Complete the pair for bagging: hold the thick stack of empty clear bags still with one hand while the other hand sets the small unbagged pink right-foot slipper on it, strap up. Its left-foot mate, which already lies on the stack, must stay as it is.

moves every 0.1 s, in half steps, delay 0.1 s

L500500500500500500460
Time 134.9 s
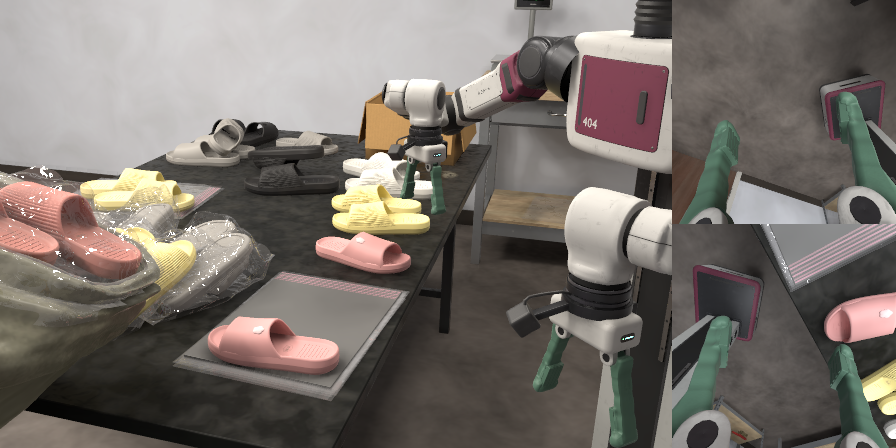C520 R542618601500600500453500589100e561582654 L568618420500600500453500589100e619573449

R493500511500508500500 L489502521502506504460
R480498530500518500500 L473504553503516510460
R472498545500528500500 L464506580504524515460
R469498553500532500500 L456506595504530517460
R467498554500534500500 L454506597506530519460
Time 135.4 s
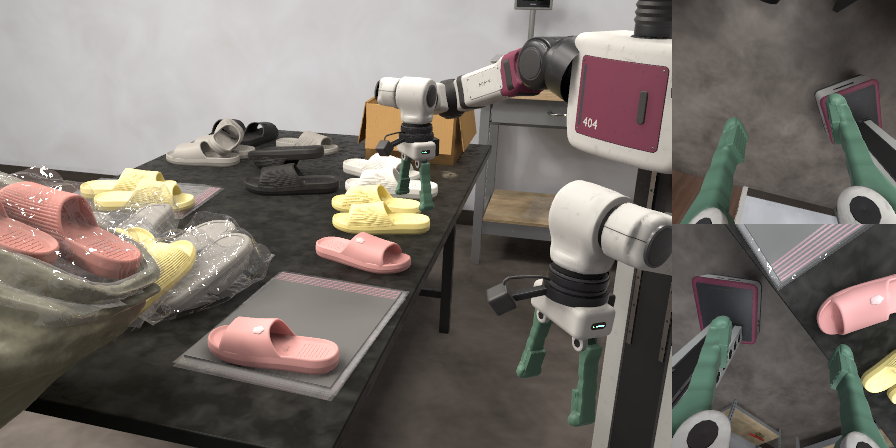C520 R537618609500600500471500596100e563570662 L560620435490599503469494595074e620581453

R466496552500534502500 L454508597506530519460
R466496552500534502500 L454508595506530517460
R466498552500534500500 L452508597508530517460
R465498554500534500500 L452508597508530519460
R465498554500534500500 L454506599506532519462
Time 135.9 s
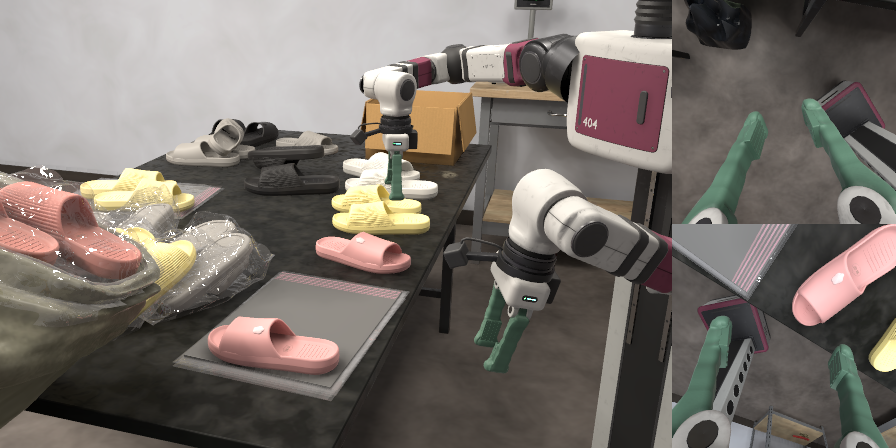C520 R527617624500600500504500600100e566553668 L547622462476596513499486599029e615592464

R465498554500534502500 L454506597506530519500
R466498552500534502500 L456508597506530519500
R466498552502534500500 L456506597506530519500
R468498553502534500500 L454506595506530519500
R468498551500532500500 L455506593506530517500
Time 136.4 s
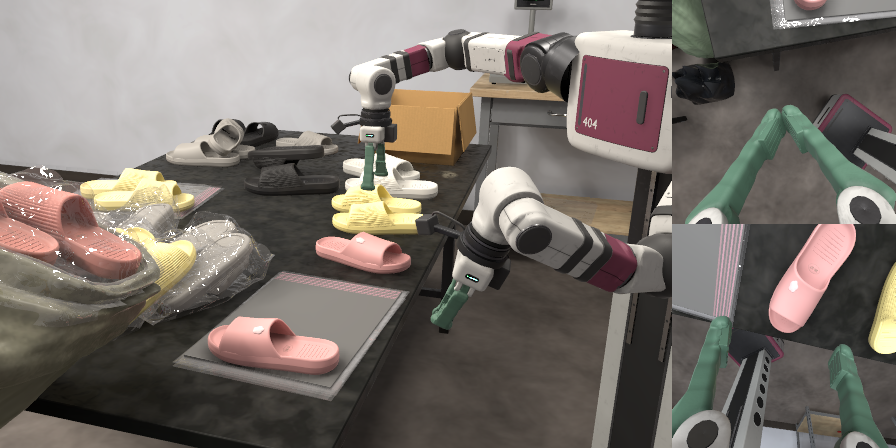C520 R517616639500600500536500593100e567548669 L535624489465590526530484594000e608599480

R468498549500530500500 L459506590504528517500
R473498541502526500500 L466504579504524515500
R480498532502522502500 L473504561505518513500
R490498519502514502500 L484500536503512508500
L494500513
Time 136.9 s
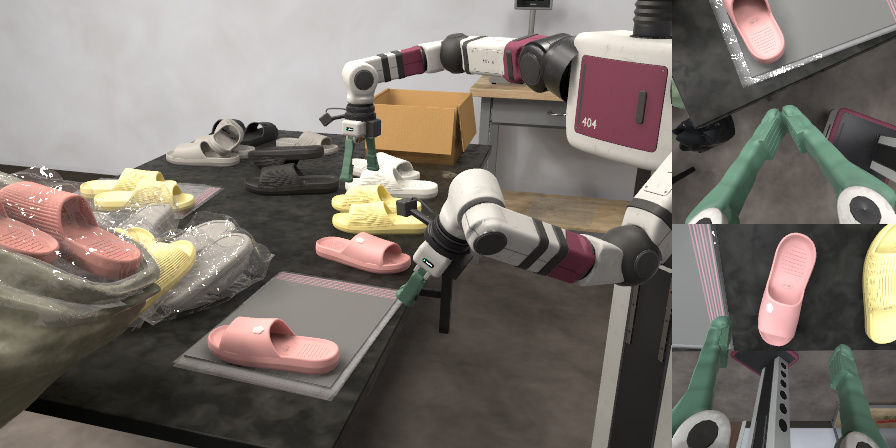C520 R511616649500600500556500583100e566550668 L526625508461585537551486585000e603600491

hold
R500500498500500500500
hold
hold
R500504500 L502504500
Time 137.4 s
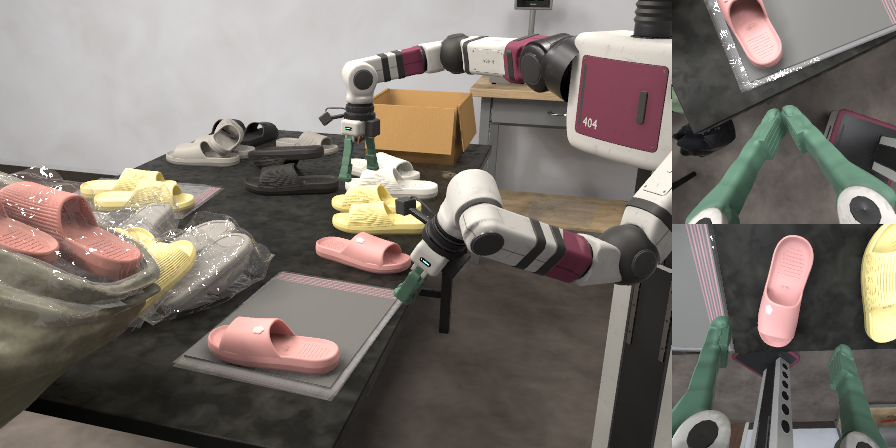C520 R511616649500600500556500583100e566550668 L526625508461584537551486585000e603600491

R500514500e500516500 L502514498e502516500
R500528500e500530500 L500528498e500532498
R500542500e500542500 L500542500e500542500
R500550500e500550500 L498550500e504544502
R500550500e500550500 L500550500e504544502
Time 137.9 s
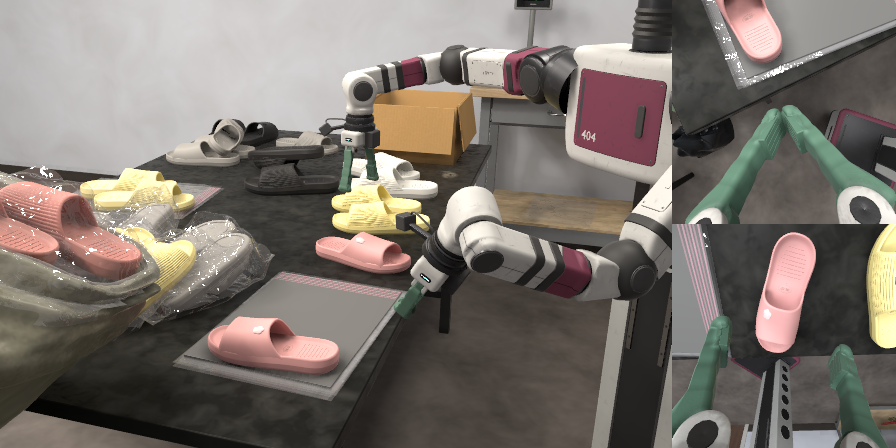C520 R511625649500600500556500583100e566559668 L526634508461584537551486585000e604608491

R500544500e500546500 L500546500e502542500
R500540500e500542500 L500540500e500542500
R500540500e500542500 L500540500e500542500
R500538500e500540500 L500538500e500542500
R500540500e500540500 L500540500e502542500
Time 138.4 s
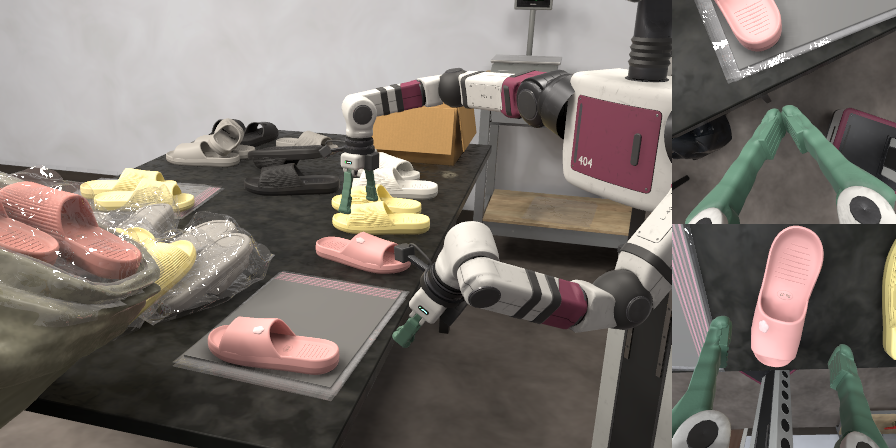C520 R511637649500600500556500583100e566571668 L526646508461584537551486585000e604620491

R500540500e500540500 L500540500e500542500
R500540500e500540500 L500540500e500542500
R500532500e500530500 L500530500e498540498
R500518498 L500518500e498526498
R502504498
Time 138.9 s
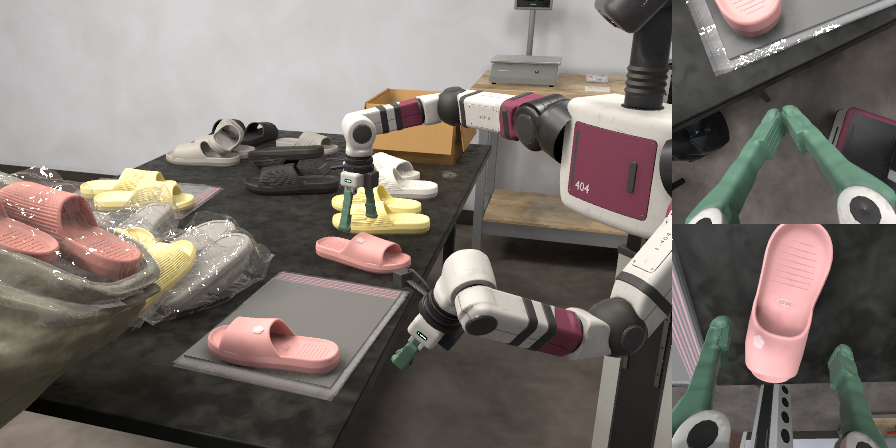C520 R511646649500600500556500583100e566580668 L526655508461584537551486585000e603630491

L502500498
hold
hold
hold
R498526500
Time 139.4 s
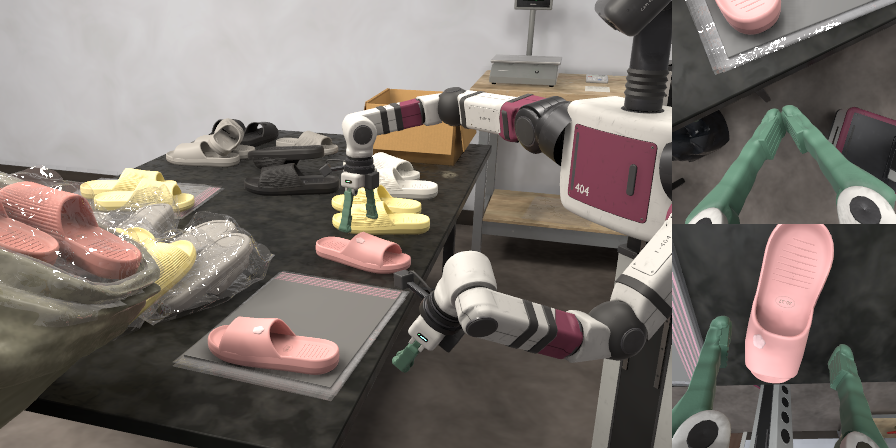C520 R511646649500600500556500583100e566580668 L526655508461584537551486585000e603630491

R498552500
R500562500
R500558498
R500550498
R500542498500500500465 L500500500
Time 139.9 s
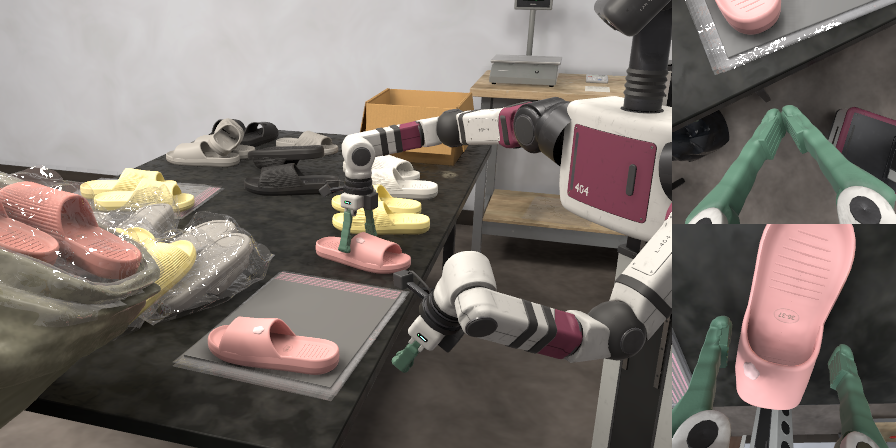C520 R511661649500600500556500583100e566594666 L526655508461584537551486585000e603630491

R500530498
R500522500
R500512500
hold
hold
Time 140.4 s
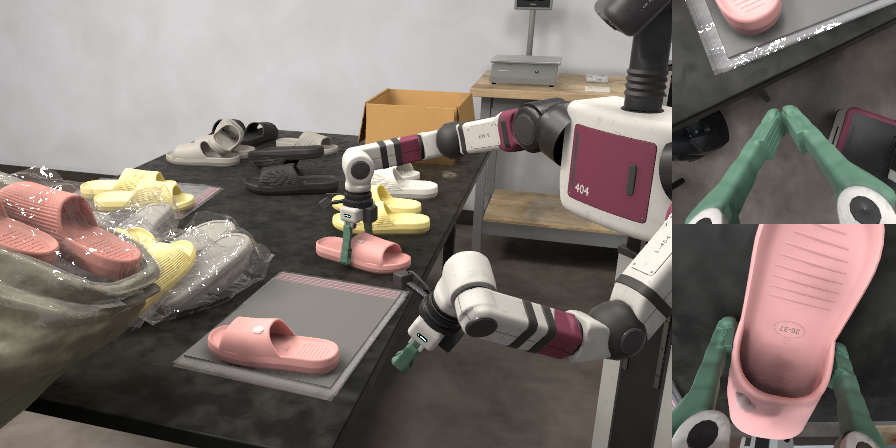C520 R511666648500600500556500583089e566599664 L526655508461584537551486585000e603630491

hold
hold
hold
hold
hold
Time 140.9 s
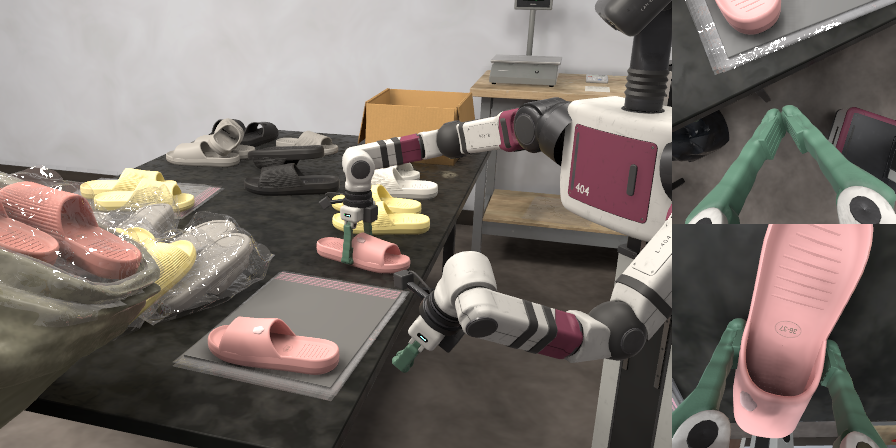C520 R511666648500600500556500583070e566599665 L526655508461584537551486585000e603630491

hold
R497468494
R492438481500498500500 L497500506500502502500
R484440452500494500497 L489502527501508506500
R473458422500490500500 L475504553503516510500
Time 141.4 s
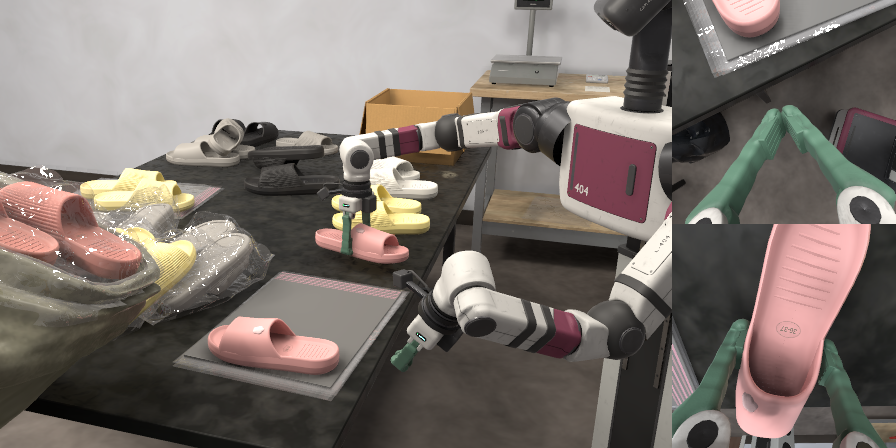C520 R509656643500600500555500584067e564594664 L525655511460583538553487583000e603630493

R465478407500486500500 L463504576504524515500
R463492403500486500500 L459506590506528517500
R464498401500488500500 L459506594506530517500
R466496401500488502500 L461506590504528519500
R468496401500486502500 L467506575504526519500
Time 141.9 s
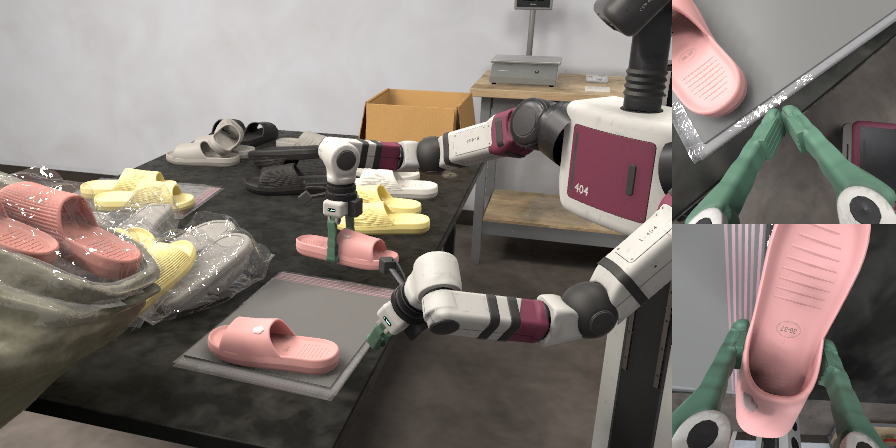C520 R499653617500600500544500590067e550607647 L514657534460576552574493567000e595626504

R468498401500486500500 L475506557504524517500
R466498401498488500500 L480510546505518513500
R465498403498488500500 L481516540503510506500
R469502408500486502500 L486522529
R472508416500486502500 L492526517
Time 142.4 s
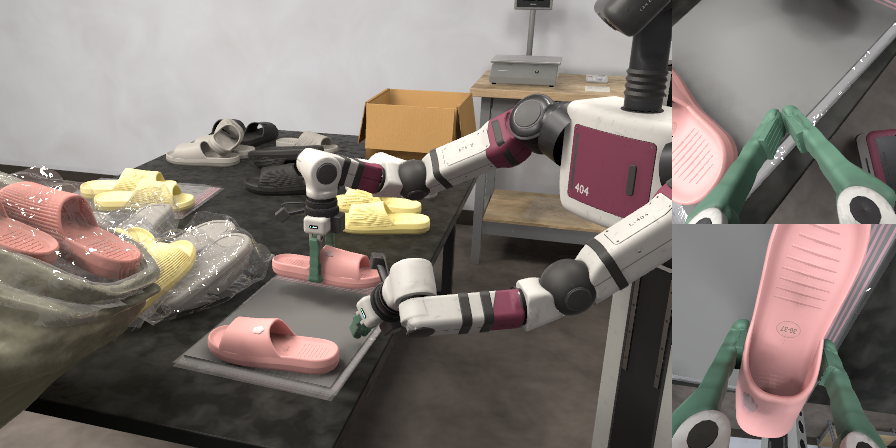C520 R490653590500600500532500595067e539612622 L508661547462571560583498555000e589619507

R479518439 L497524508500500502500
R486524462500498502500 L500518502
R494518485 L500508500
R498508498 L500506500
hold
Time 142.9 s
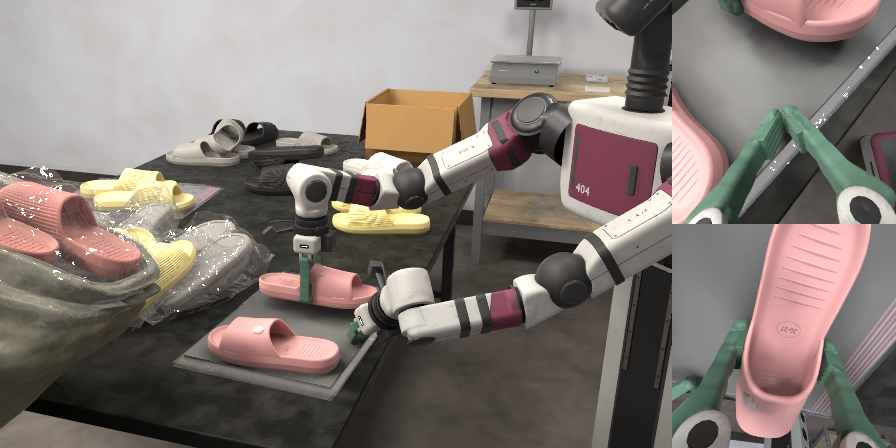C520 R487658581500600500528500596067e537613612 L508664548461570560584499555000e588617508

hold
hold
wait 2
R496500502
hold
hold
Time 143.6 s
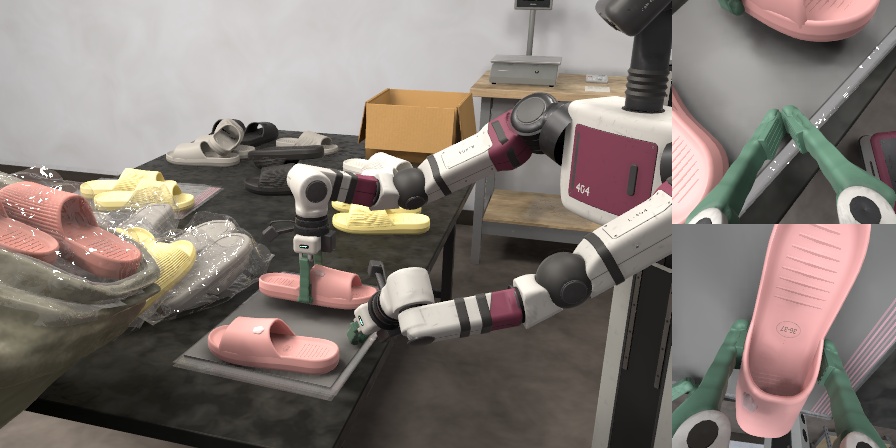C520 R487658581500600500529500596067e537613612 L508664548461570560584499555000e588617508

hold
R500518500
R500534500
R498532500
R498522500500500500533
R498512500
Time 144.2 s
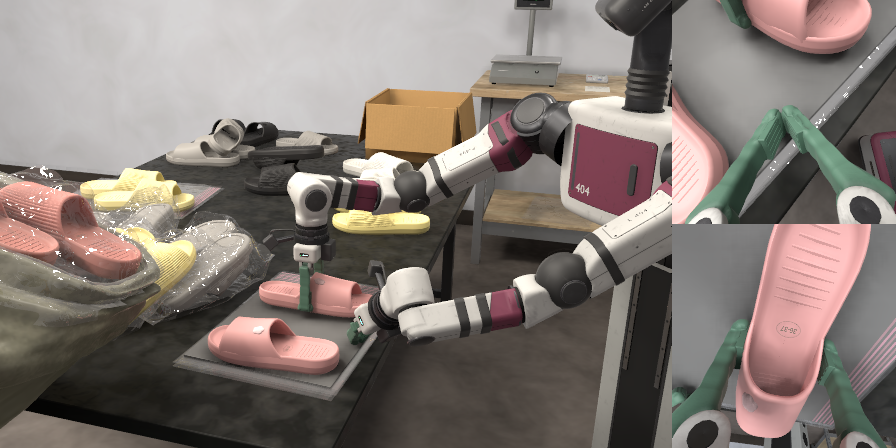C520 R486663581500600500529500596067e538615612 L508664548461570560583499555000e588617508

R498506500
hold
hold
hold
hold
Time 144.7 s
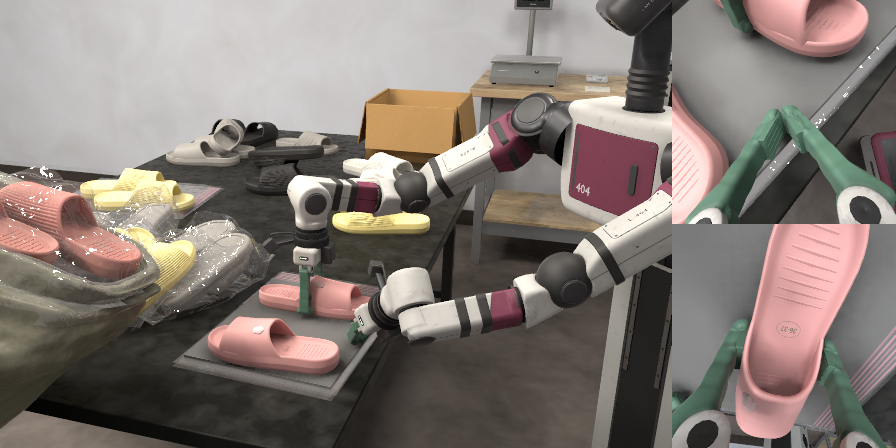C520 R487664581500600500529500596069e538615611 L508664548461570560583499555000e588617508

hold
hold
hold
hold
hold
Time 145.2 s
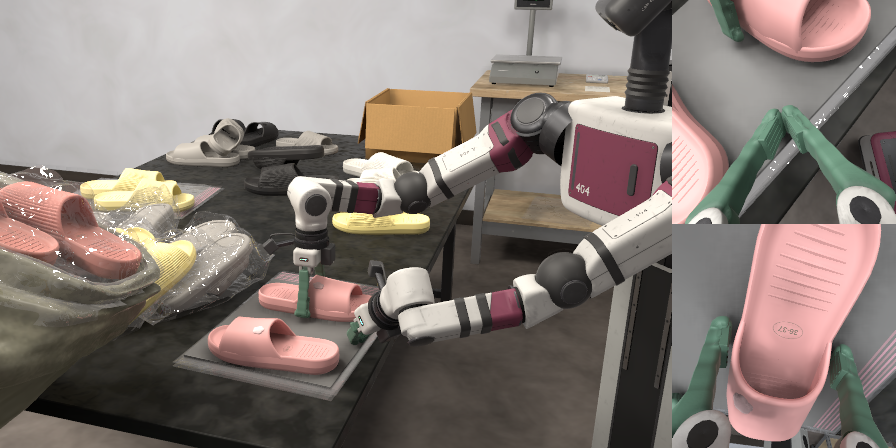C520 R486664581500600500529500596100e538615612 L508664548461570560583499555000e588617508

R498472500
R496442500 L500502500
R484426500 L502476498
R471422505502502502500 L505444493500500498540
R453428508502504504500 L512420483500500500540
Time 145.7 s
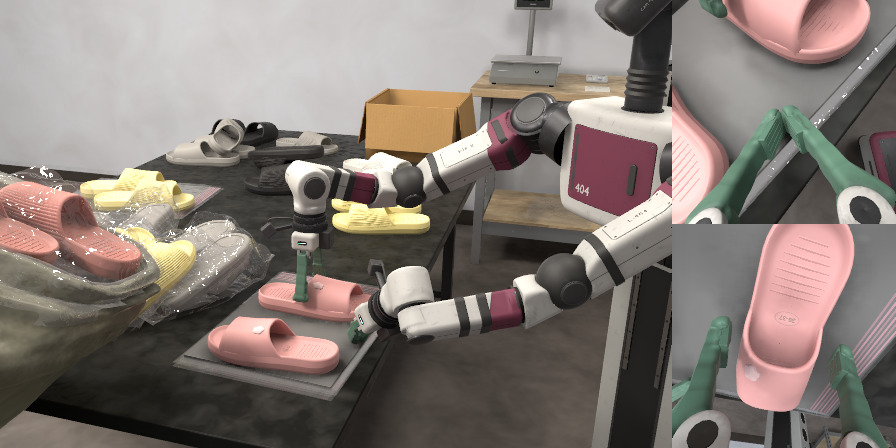C520 R484652581499600500529500596100e534607612 L508661548461571559583499555000e589619508

R438442513503504504500 L517410476500500500540
R440452511503502504500 L517420476500500498540
R452462510503502506500 L513438479500502498540
R475478507 L507464489502502498540
L504488497500500500540
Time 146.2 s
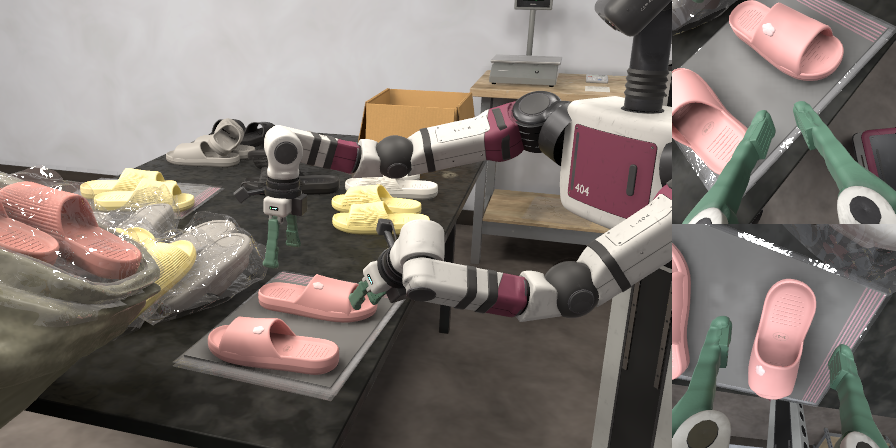C520 R470638584495600502532499595100e527592606 L512641542461571559583499555030e590620505

L502498500500500500540
L500500500500500500540
L500500500500500500540
L500500500500500500538
hold
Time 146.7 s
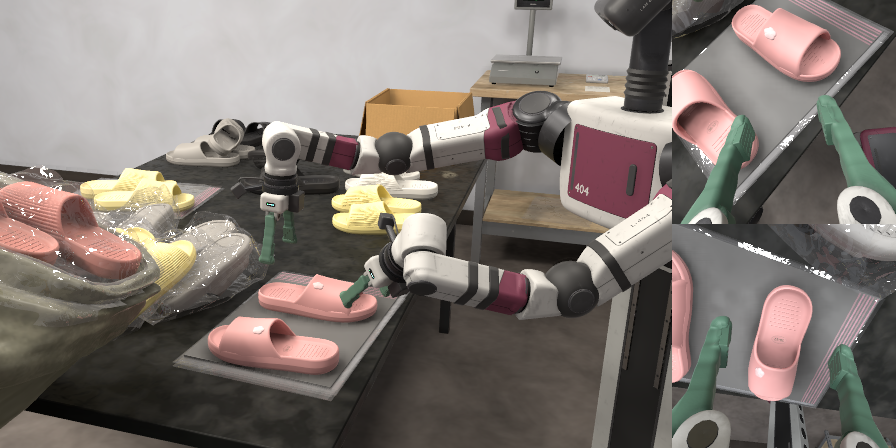C520 R470637584495600503532499595100e528592606 L512640542461571559583499555075e590620505

R500500500
hold
hold
hold
hold
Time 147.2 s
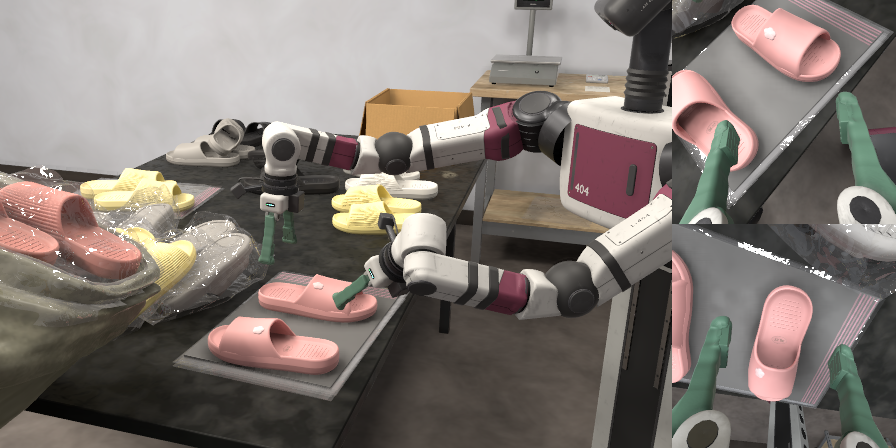C520 R470638584495600503532499595100e528592606 L512640542461571559583499555100e590620505

hold
hold
hold
hold
hold
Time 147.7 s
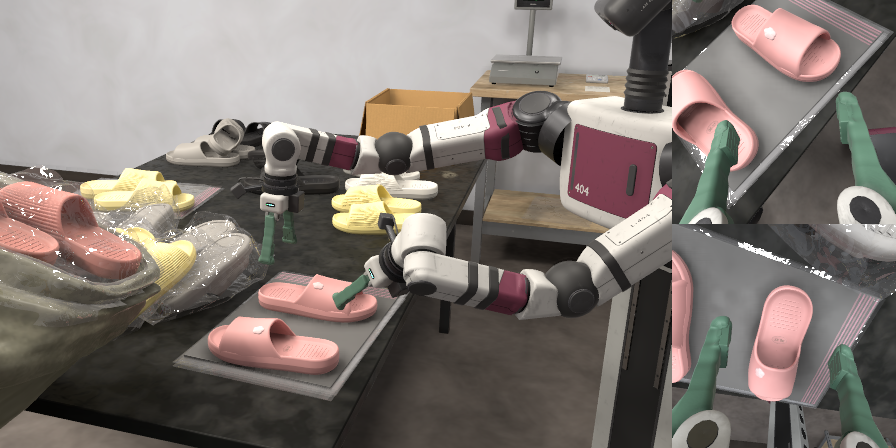C520 R470638584495600503532499595100e528592606 L512640542461571559583499555100e590620505

hold
hold
hold
hold
hold
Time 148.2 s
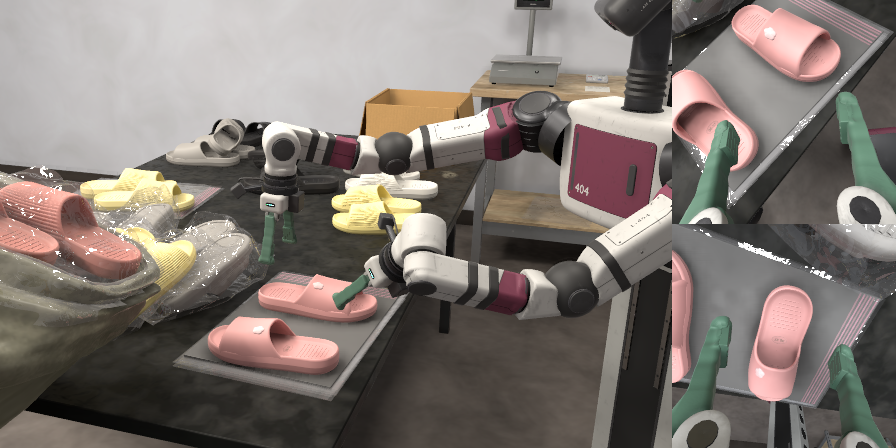C520 R470638584495600503532499595100e528592606 L512640542461571559583499555100e590620505

done
